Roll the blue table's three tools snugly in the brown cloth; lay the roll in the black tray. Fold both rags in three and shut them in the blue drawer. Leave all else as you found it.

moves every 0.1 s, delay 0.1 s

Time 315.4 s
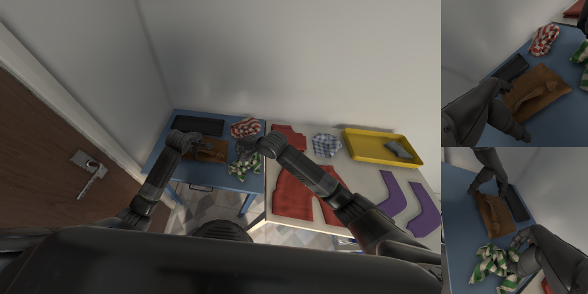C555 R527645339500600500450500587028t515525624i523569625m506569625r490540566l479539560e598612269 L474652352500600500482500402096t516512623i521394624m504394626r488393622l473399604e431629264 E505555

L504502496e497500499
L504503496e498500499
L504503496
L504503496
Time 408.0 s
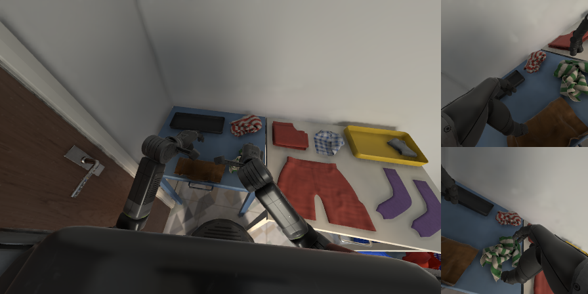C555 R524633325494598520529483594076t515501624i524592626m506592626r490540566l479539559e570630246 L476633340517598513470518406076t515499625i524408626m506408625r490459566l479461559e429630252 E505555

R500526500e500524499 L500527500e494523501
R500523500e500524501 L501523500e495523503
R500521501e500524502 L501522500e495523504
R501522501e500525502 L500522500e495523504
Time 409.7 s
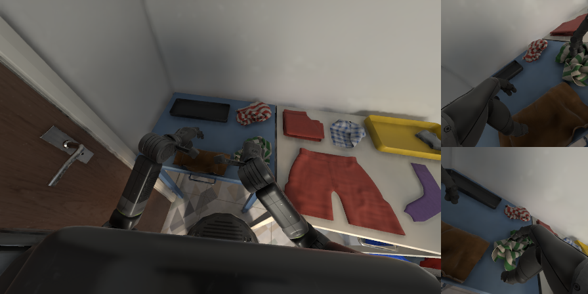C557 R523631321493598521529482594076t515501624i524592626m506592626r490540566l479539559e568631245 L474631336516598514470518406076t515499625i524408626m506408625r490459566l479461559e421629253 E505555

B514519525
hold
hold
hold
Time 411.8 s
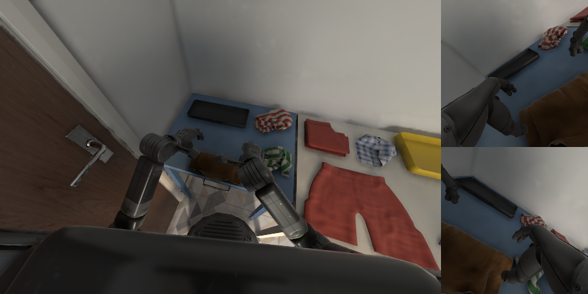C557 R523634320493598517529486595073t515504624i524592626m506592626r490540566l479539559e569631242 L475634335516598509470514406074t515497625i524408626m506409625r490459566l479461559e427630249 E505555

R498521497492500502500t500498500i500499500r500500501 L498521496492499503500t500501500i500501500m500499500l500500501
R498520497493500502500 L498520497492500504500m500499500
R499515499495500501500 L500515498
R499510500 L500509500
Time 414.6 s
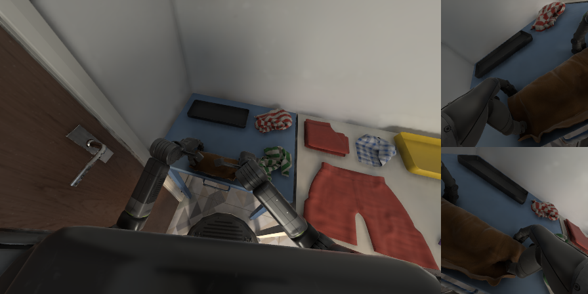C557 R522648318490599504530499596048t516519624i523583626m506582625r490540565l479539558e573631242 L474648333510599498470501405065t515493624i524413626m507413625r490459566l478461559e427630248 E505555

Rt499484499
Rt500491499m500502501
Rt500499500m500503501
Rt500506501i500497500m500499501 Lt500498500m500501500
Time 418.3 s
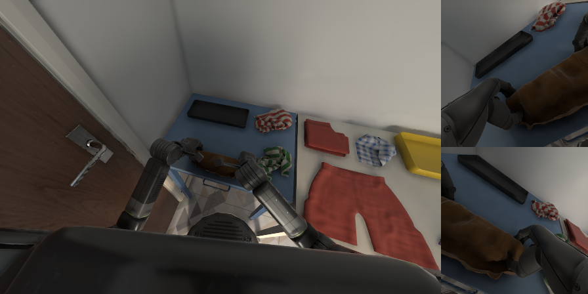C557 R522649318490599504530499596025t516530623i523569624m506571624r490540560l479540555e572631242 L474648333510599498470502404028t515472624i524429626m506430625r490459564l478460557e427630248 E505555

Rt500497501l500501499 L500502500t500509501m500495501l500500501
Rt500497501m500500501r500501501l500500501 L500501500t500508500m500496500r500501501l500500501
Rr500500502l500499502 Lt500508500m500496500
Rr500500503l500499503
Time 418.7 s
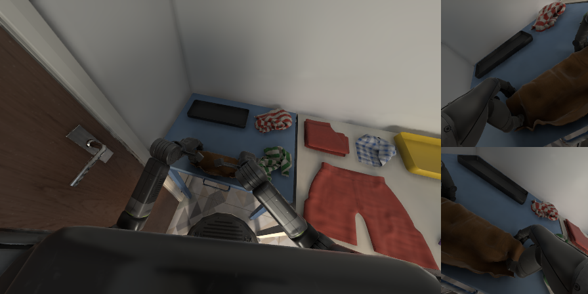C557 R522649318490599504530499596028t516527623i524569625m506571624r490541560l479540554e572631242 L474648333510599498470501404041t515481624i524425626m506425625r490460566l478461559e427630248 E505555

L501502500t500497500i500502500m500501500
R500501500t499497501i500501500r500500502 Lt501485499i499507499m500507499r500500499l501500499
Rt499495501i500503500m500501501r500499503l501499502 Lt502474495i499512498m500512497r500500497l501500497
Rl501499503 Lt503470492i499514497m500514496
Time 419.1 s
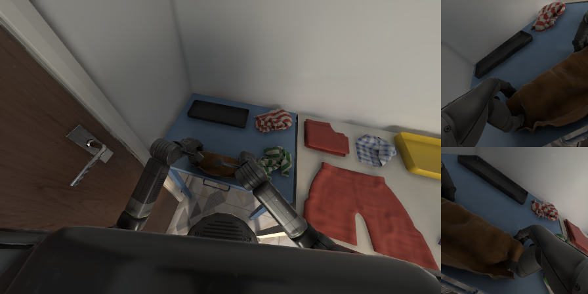C557 R522648318490599504530499596030t515526624i524570625m506571625r491541563l478539557e572631242 L474648333510599498470501404031t515475624i523430625m506429625r490460565l479461559e427630248 E505555

Rt500498500i500499500m500498500l500500502 L500500501i499511497m499511497r500500497l501500497
Rt500501500i500499500m500500501r499500502 L500500501t500495499i500505499m500505500r500500497
R500501500t500505499i500498500m500498500r499500500 Lt499505503i500502501m500500502l500500498
Rt501510498i500496499m500496499r500500498l501500498 L501502500t499507503i500501501r500500497l500500498
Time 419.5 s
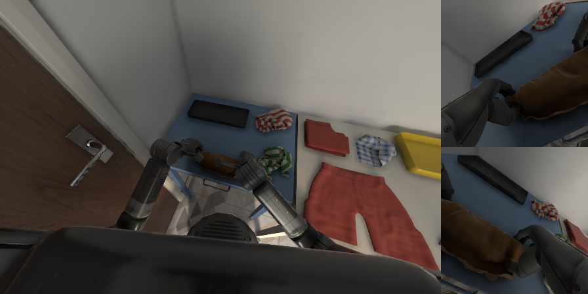C557 R522648318490599504530499596031t515525624i524570625m506571625r490540565l478539559e572631242 L474649333510599498470501404001t517455619i523439623m506440622r490460561l479461555e427630247 E505555

Rr500500497 L501502500t499506503l500500498
Rt500504500r500500497l501501497 Lt499505502m500499501r500499498l500499498
Rt499499500r500500497 Lt499506503i501499501m500498502
Rt499497501i500501501m500500501l500500498 Lr499498500l500499501
Rr500501499l500501498 L500502500t499506502r500499502l500500502
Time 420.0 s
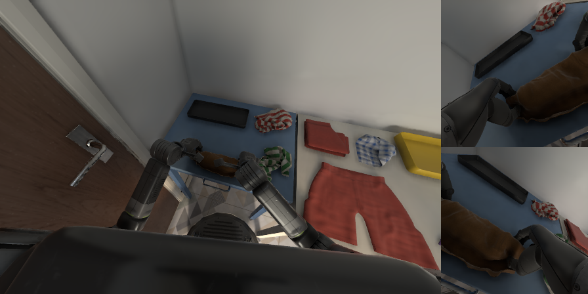C557 R522649318490599504530499596019t516532623i524567624m506567624r490540562l479540556e572631242 L474649333510599499470502404005t516460622i523439625m506440623r490460558l479460553e427630247 E505555

R500501501t500498501m500501501l500501500 Lm500499501r500500503l500501503
Rr500501501l500500501 L500502500r500500503
Rr500500502l500499502 Lr500500503l501501502
Ri500499500m500501501 Lt499505502r500500502
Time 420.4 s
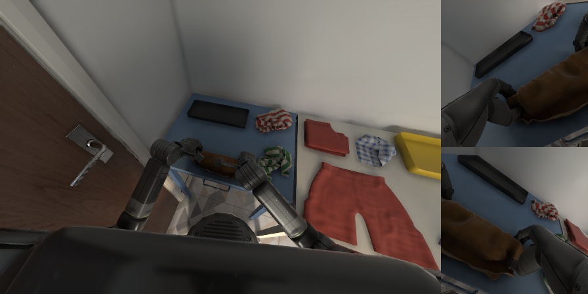C557 R522649318490599504530499596022t515530624i524568625m506567624r490541561l478540555e572631242 L474648333510599499470502404008t516462623i524439625m506439624r490459562l478460556e427630248 E505555

Rt500497501r500500502l500500502 L500502500t499508502i500498500m500496501r500500502l500500502
Rt500496501r500500502 Lt499510502i500495500m500494501r500500502l500500502
R500501500m500501501r500500502l500500502 L500502500t499511501i500495500m500494501r500500502
Rr500500502 L500502500t500511501i500496500m500495500r500500502l500500502
Rt500496500r500500502 Lt500510501r500501501
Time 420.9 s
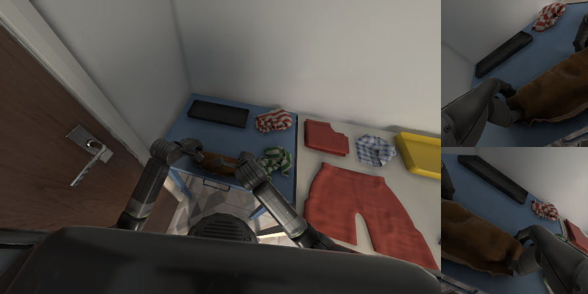C557 R522648318490599504530499596023t515529624i524567625m506567625r490540564l478540558e572631242 L474648333510599499470502404018t515467623i524434625m506435625r490459565l479461558e427630248 E505555

R501501501 Lt500509501r500501501
Rt499496500l501499501 L500501500
Rt500502500i500499500m500499500 Lt500503501
Rt501513497i499494498m500495498r500500498l501500499 L500502500t501489498i499505499m500505499r500500499l501500499
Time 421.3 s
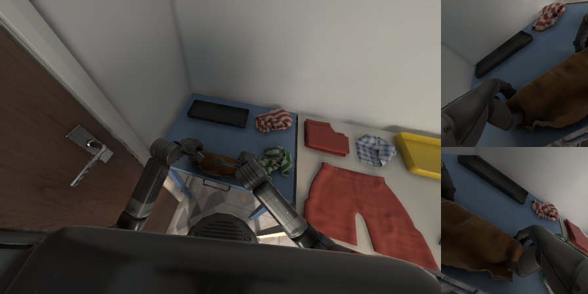C557 R522648318490599504530499596026t515526624i524567625m506566625r490540566l478539559e572631242 L474648333510599498470501404027t515474624i524433625m506432625r490460566l478461560e427630248 E505555

R500501500t502523493i499489497m500491496r500500497l501500497 Lt502475493i498512497m500511496r500500497l501500497
Rt502524492i499489497m500490496r500500497 Lt503466486i498516495m500515494
Rt501513495m500494498r500500497l500500497 Lt502478491r500500497l501500497
R500500501t500503500i499497500m500498501r500500497 Lt501491497i499507498m500505499r500500497
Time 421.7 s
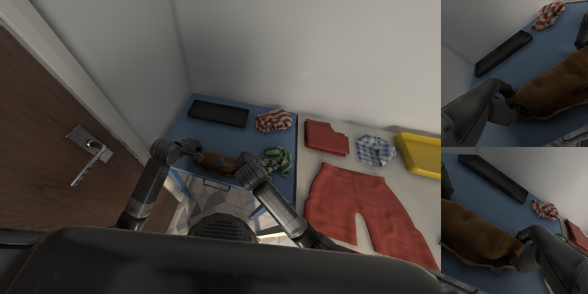C557 R522649318490599504530499596001t517543620i523559623m506559622r490540563l479539557e572631241 L474649333510599498470501404000t517455619i523441623m506441621r490460564l479461557e427630247 E505555

R501501501t499496502i500500501m500501502r500500497l500500498 Lt500498500i500504499m500501501r500500497l500500498
Rt499492503i500502501m500502502r500500497l501501498 L501501500t499501501i500503500m500500501r500500497l500500498
Rt499494502i501500500m500501501r500501498l500501498 Lt499503502m500500501r500500497l500500498
R500501500l500501499 Lt499505502i500502500m500499501l500499498
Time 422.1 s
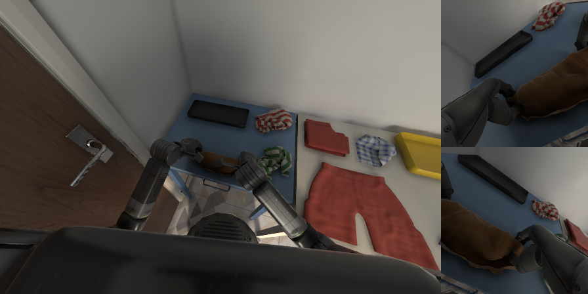C557 R522649318490599504530499596005t516540622i523560624m506559623r490540560l479539554e572631241 L474649333510599498470502404000t517455620i523440624m506442623r491460560l479461555e427630247 E505555

Ri500499500m500501501r499501500l500500501 Lt499505502i500501500r499499499
Rt500498501r499501501 L500502501t499505502m500498501r499498500
Ri500501500m500502501r500500502 Lt499505502i500499501l500499500
Rt500497501i500502500l500500502 Lt499507502i500498501m500497502r500500503l500500503
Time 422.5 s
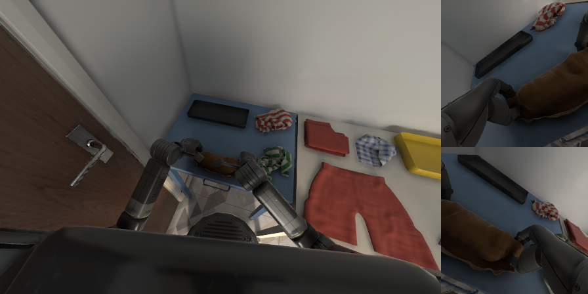C557 R522649318490599504530499595007t516537623i523559625m506559624r490541560l479540554e572631241 L474649333510599499470502404003t516459622i523441624m506441623r490459558l479460553e427630247 E505555

Rt499500502i500498501m500498502r500499506l500499505 L500502500t499502503i500503501m500502502r500501508l500502507
Ri500498501 Lt499502502
Rt499502501i500496500m500497501 Lt499500502i500505500m500503501
Rt499505500i500495500m500496500 L500503500t499498500i500507499m500505500
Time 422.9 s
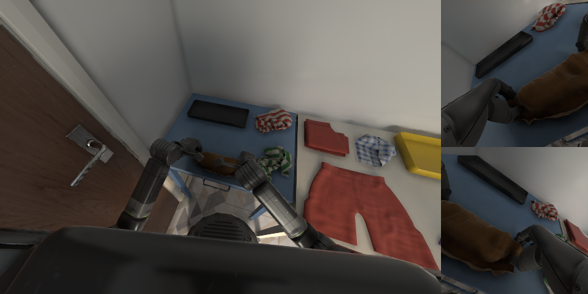C557 R522648318490599505530499595006t516537625i524559625m506557625r490540565l478539559e572631242 L474648333510599499470502404002t516460624i523443626m506442625r490460566l478461559e427630248 E505555

Rt499506500i500495500m500495500 L500502500t499497500m500505500
R500502500t500506500i500494500 Lt499496500i500507499m500506499
Rt500502499i500493499m500495500 Lt499500500i500507499m500501499
R501502500i499492499m500494500 L500502500i499507498m500501499
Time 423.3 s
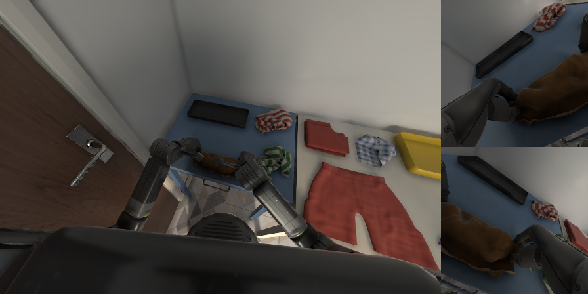C557 R522648318490599504530499596001t515539626i524555627m506555626r490540566l478539559e572631242 L474648333510599499470502404000t516460625i525446626m507445626r490460566l478461560e427630248 E505555

Ri499492498m500494499 Lt501485495i497508497m499508497r500500499l501499499
R500502500t500505499i499495499 Lt503472488i495513494m499514493r500500497l501500497
Rt501519494i497492497m499493496r500500499l501500499 Lt505462480i494519491m498519490l501500497
R500501499t503533486i495486494m498487492r500500497l501500497 L500501500r500500497l501500497
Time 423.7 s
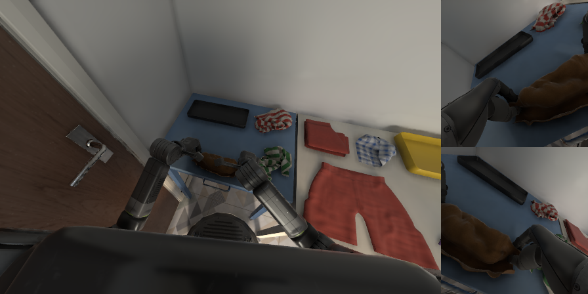C557 R522648318490599504530499596000t515536626i525550626m507551626r490540566l478539559e572631242 L474648333510599498470502404000t515460625i524447626m508446625r490460564l479461558e427630248 E505555

Rt505543478i494481491m498482489 Li495520490r500500497l501499497
R500501500r500500497l501500497 Lt505463480r500500497
Rr500500497 Lr500500497l500500498
R500502501l500500498 L500502500r500499497l500500498
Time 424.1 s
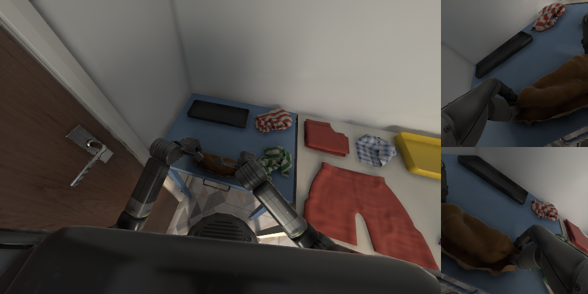C557 R522648318490599504530499596000t515537626i524551626m506551626r490540562l479539556e572631242 L474648333510599498470502405000t515459625i524447626m507447626r490460561l479460554e427630248 E505555

Rr500500497l500500498 Ll500500498
R501501500l500501498 Lr500499498l500499498
Rr500501497l500501498 Lr500499498
Rl500501498 Ll500499499
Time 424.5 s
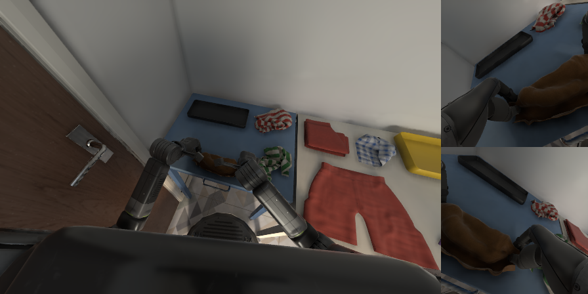C557 R522648318490599504530499596000t515537626i523551626m506551626r490540559l479540553e572631242 L474648333510599499470502405000t515459625i524447626m507447626r490459558l479460552e427630248 E505555

Lr499499499l500499499
Rr500501499l500501499 Lr499499499
R501502501 Lr500499499
Rr499501499l500501499 Lr500499499
Rr499501499
R501501501r500501499 L500501501
R501498501501500499500r500501499 L500499501500499500500
R501495501502500499500 L500496501501499499500
R500492501503500499500 L500493501502500499500
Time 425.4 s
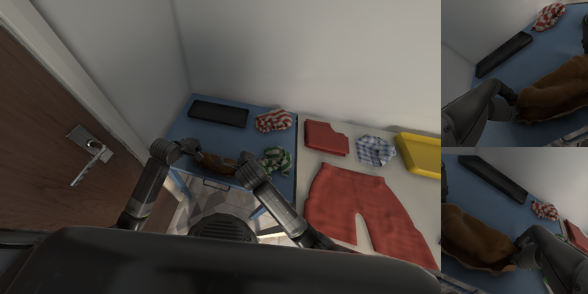C557 R522648318490599504530499596000t515537626i523551626m506551626r490542556l478542551e572631242 L474648333510599498471502404000t515459625i524447626m507447626r490457556l478459551e427630248 E505555

R500491501503500499500 L501491501503500499500
R500490502504500499500t504535484i496483493m499486492r500501500 L501491501504500499500
R501490502505500498500t503527489i497487495m499489494r500501499 L501491501505500499500
R501490502506500498500t502523492i499489496m500491496 L500491502506500498500
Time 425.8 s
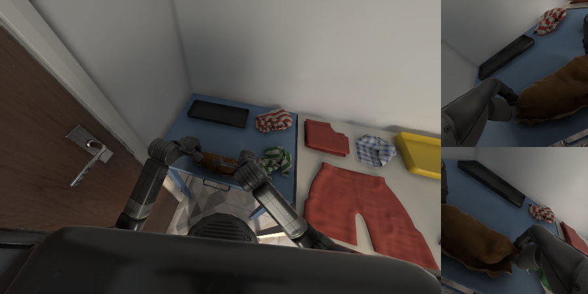C557 R522645318492599509530494595000t514538626i522552626m506551626r490543556l478542551e572631242 L474645333512599502471506404000t515459625i524447626m507447626r490457556l478459551e427630247 E505555

R501491501506500498500 L500490502506500498500
R500491501505499499500m500491495 L500491502505500498500
R500492501505499499500r500500501 L501491502505500499500
R501494501504500499500i496489496 L500494501504500499500
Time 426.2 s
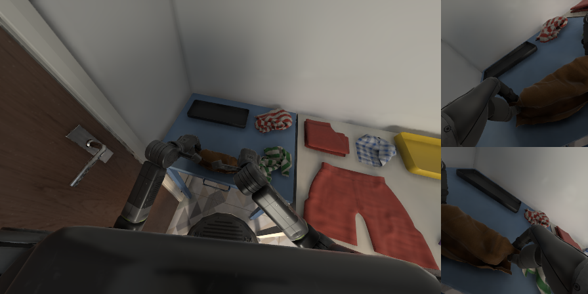C557 R522641319494598516529486595000t515537626i525551626m507551626r490543555l478542550e573631241 L474641334514598510471514405000t515459625i524447626m507447626r490457556l478459551e426630245 E505555

Rm500490495
L500499500
hold
hold
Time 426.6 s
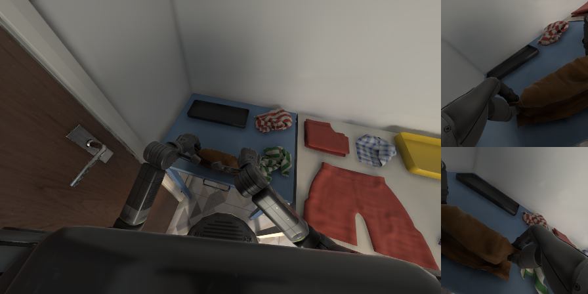C557 R522640319495598520529482594000t515537626i524551626m507551626r490543556l478542551e573631241 L474640334515598513471517406000t515459625i524447626m507447626r490457556l478459551e425630244 E505555

R501500501
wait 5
R501500501
hold
hold
hold
R500494507502499499500 L501494507502499500500
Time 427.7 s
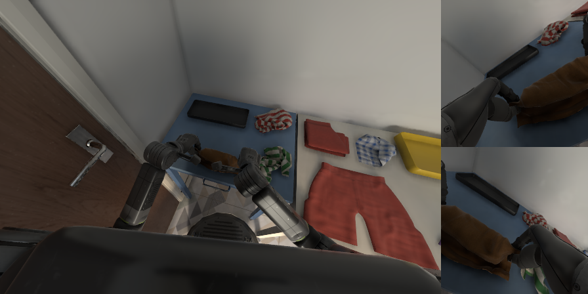C557 R523640320495598520529482594000t515537626i524551626m507551626r490543556l478542551e573630241 L474640334515598513471517406000t515459625i524447626m507447626r490457556l478459551e426630244 E505555

R500488513504499498500 L501488514505498499500
R500484518506499497500 L501485518507498499500
R501484518506499497500 L501485518507498499500
R500485517506498498500e502497515 L501485518507498499500
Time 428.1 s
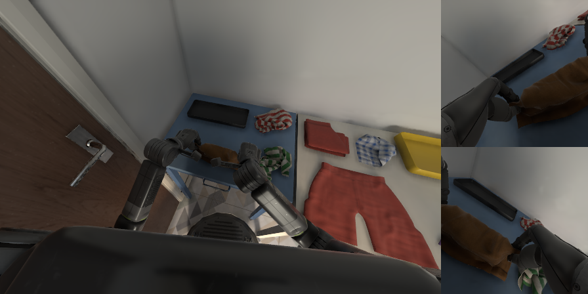C557 R523636325498597525527476593000t515537626i524551626m507551626r490543556l478542551e573630244 L474636339516597520474524407000t515459625i524447626m507447626r490457556l478459551e427631246 E505555

R501485518506498498500e503496516 L501485519507498499500
R502490523505499498500e501496517 L502490523505499499500
R502495530504500499500e499495517 L502495529504500499500
R502499534504500499500e498495518 L502498533503500499500
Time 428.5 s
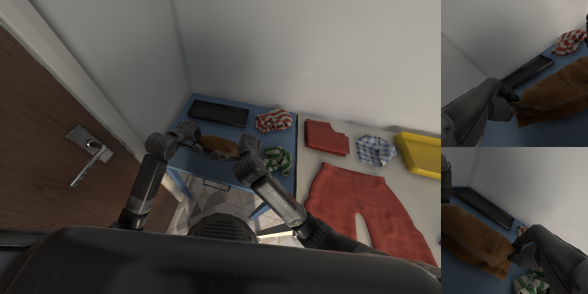C557 R523631333500595532524469592000t515538626i524551626m507551626r490543556l478542551e573629251 L475631348517595528476531408000t515459625i524447626m507447626r490457556l478459551e429630251 E505555

R503499535t502525490i497488495m498489494e498494518 L502499534503500499500
R503499534503500499500t503529488i496486494m498488493e502492521 L502499533503500499500
R503498534503500500500t503532486i495485494m498486492e508487527 L503498533504500500500
R503499533504500499500t503536484i493484493m497484491e509487526 L503499533504500500500
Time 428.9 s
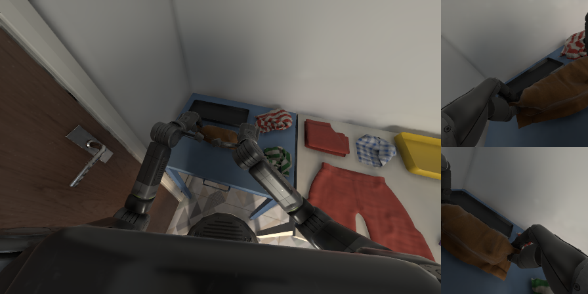C557 R524631345501594535524466591000t516538626i526551626m508551626r490543556l478542551e573626258 L476631359518593531476535409000t515459625i524447626m507447626r490457556l478459551e430629260 E505555

R503498533504500499500t504539481i492482492m497482489 L503499532503500499500
R503499532503500500500t506541479i491483492m499480488 L502498532503500499500e495490524
R503498533503500500500i492482491 L501498532504500499500e492488525
R503498533503500499500i493481491 L501498533504500499500e496488524
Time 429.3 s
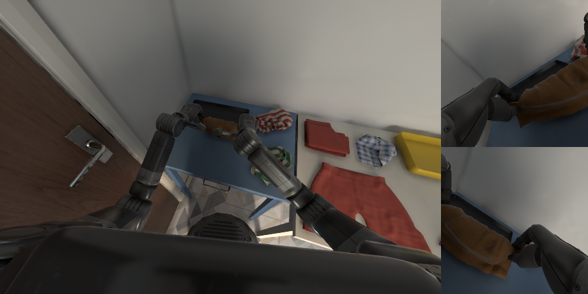C557 R525631360502592540524461589000t514539626i525550626m506551626r490543556l478542551e574622267 L477631374518592535476539411000t515459625i524447626m507448625r490457556l478459551e432626269 E505555

R502498533503500499500 L502499532503500499500e504490522
R503498533504500499500 L502498532503500499500e507490522
R503498533504500500500 L502498532503499499500e507490522
R503498532504500500500 L502497532504499499500e507489522
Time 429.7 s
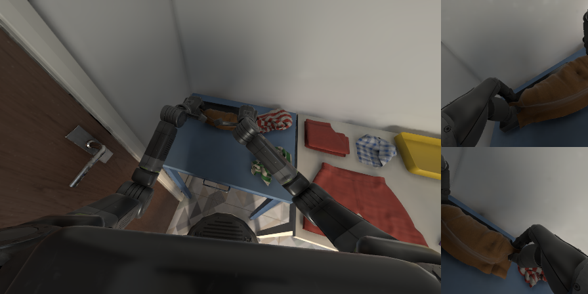C557 R526631373503590543523457587000t514540626i525550626m507551627r490543556l478542551e572618274 L477631387520590539477543413000t515459625i524447626m507448625r490457556l478459551e432622278 E505555

R503498532503500500500 L503497532504500499500
R503498532503500499500 L503498531504500499500e500483524
R503498533503500499500 L502498532503500500500e499480525
R503498533504500499500 L501498532503500500500
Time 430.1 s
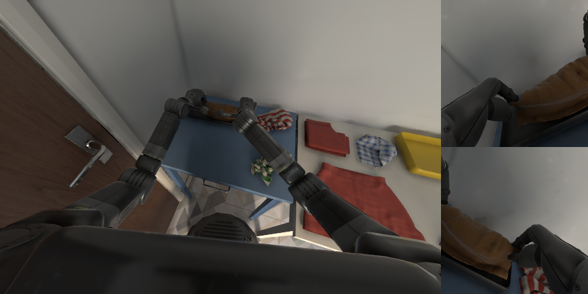C557 R527630386504588547523454586000t514540626i525550626m507551627r490543556l478542551e568614280 L479630400521588543477547415000t515459625i524447626m507448625r490457556l478459551e434616287 E505555

R502498531504500499500 L501498530504500499500
R503502523504500499500 L502502522504500499500
R502505513504500499500 L502505514504500499500
R502508508505500499500 L502508508504500499500
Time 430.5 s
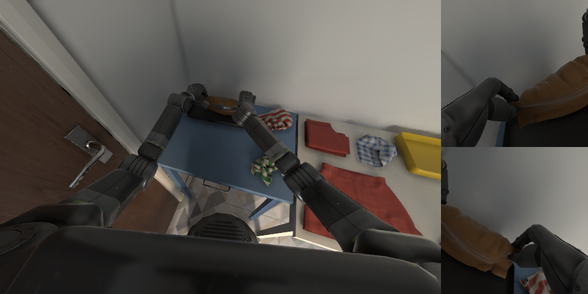C557 R528631398505586551522450583000t514540626i525550626m507551627r490543556l478542551e564609286 L479631411521586546478551417000t515459625i524447626m507448625r490457556l478459551e436609295 E505555

R501508507505500499500t504534484i494484493m498483490r500500499 L502508507505500499500
R502509507505500499500t503526490i495488495m498487493 L502509507505500499500
R502508507504500499500t503522492i496489496m499489494 L502508508504500499500
R502505504 L501505505503500499500
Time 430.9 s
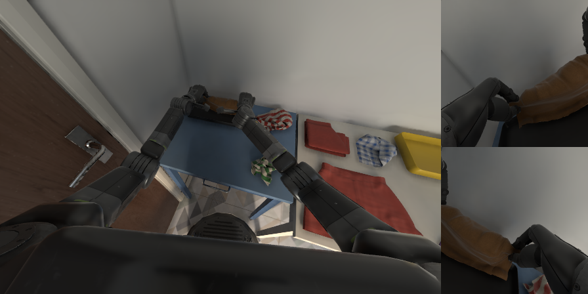C557 R528635401506583556522444580000t513539626i524551626m505551627r490543555l478542550e562609287 L480635415523583551478556420000t515459624i524447626m507448625r490457556l478459551e437608297 E505555

R501501501
hold
hold
hold
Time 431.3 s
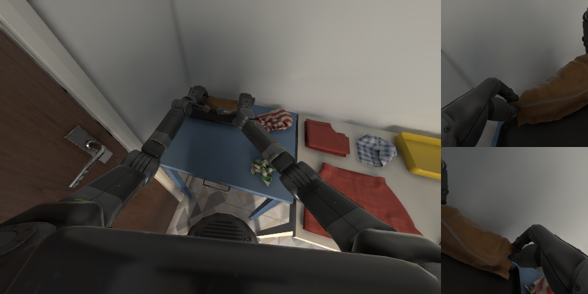C557 R529636402507582557521443579000t514539626i524551626m507552627r490543555l478542550e561609287 L480636416523582553479557421000t515459624i524447626m507448625r490457556l478459551e438607298 E505555

hold
hold
R500498498 L501497498
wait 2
L500498498
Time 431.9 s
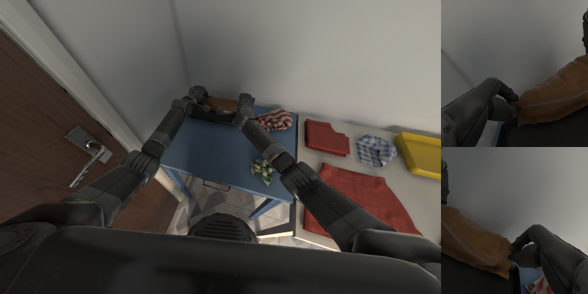C557 R528636402507582557521443579000t514539626i524551626m507552627r490543555l478542550e561609287 L480636416523582553479557421000t515459624i524447626m507448625r490457556l478459551e438608297 E505555

hold
hold
R501498498506500498500 L500498498505500499500
R502498497511500497500 L501498497511500497500
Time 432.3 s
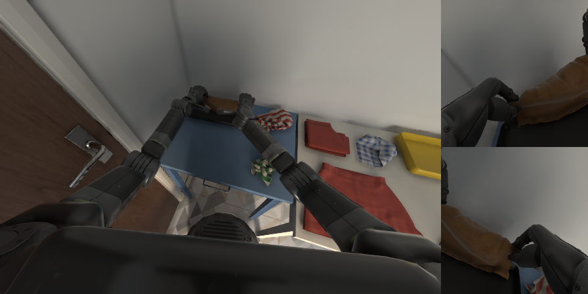C557 R529636402507582557521443579000t514539626i524551626m507552627r490543555l478542550e561609287 L480636415523582553479557421000t515459624i524447626m507448625r490457556l478459551e438608297 E505555

R502500496515500496500 L501499496514500496500
R502498497515500496500 L501499496515500496500
R501499497515500496500 L501499497514500496500
R501498498515500496500 L500500497514500496500
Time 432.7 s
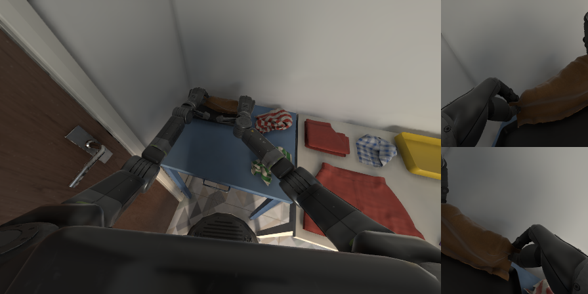C557 R529635402511569571518428567000t514539626i524551626m507552627r490543555l478542550e561612284 L480635415527569567482572433000t515458624i524447626m507448625r490457556l478459551e437611294 E505555

R501500497515500496500 L501498498515500496500
R501499497514499497500 L500499498514500497500
R501499498509499498500 L501498498509500498500
R501498499504500499500 L501498498504500499500
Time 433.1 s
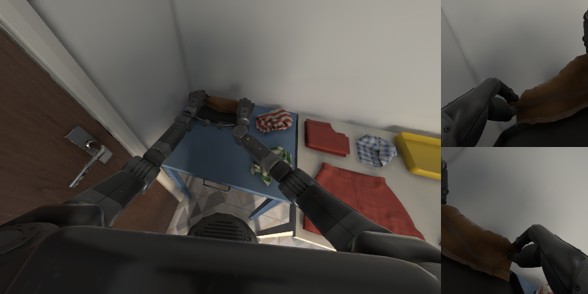C557 R529635401513554583514416552000t514539626i524551626m507552627r490543555l478542550e561612283 L480635415530554578486584447000t515458624i524447626m507448625r490457556l478459551e437611294 E505555

hold
hold
R501499499
hold
R501500499 L500500500
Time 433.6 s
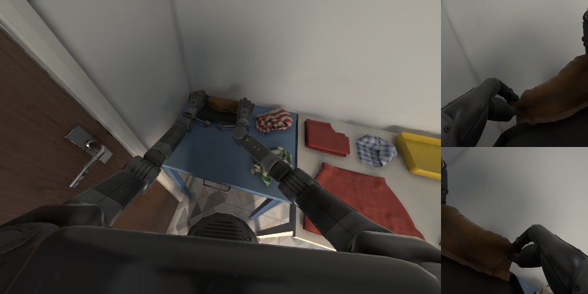C557 R530635402514553584513415551000t514539626i524551626m507552627r490543555l478542550e561612283 L481635415530553579486585449000t515458624i524447626m507448625r490457556l478459551e437611294 E505555

R501502500 L500502500
R501504501 L501504501
R501505501 L501505501
R500504499500500501500 L500504499
